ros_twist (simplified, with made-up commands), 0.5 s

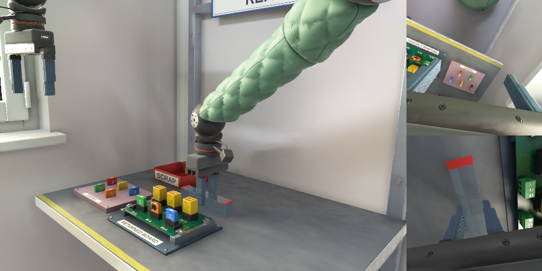R 720 -222 30, 0 0 -100, -97 23 0, 29. L 440 58 311, 0 0 -100, 0 100 0, 110. Camera 27 -640 342, 84 52 -18, 53 -85 1

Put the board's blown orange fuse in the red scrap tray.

right_twist: {linear: {x: 0.001, y: 0.000, z: 0.010}, angular: {x: 0.00, y: 0.00, z: 0.01}}
right_gripper: {position: 0.045}
left_twist: {linear: {x: 0.001, y: 0.000, z: 0.000}, angular: {x: 0.00, y: 0.00, z: 0.00}}
left_gripper: {position: 0.110}
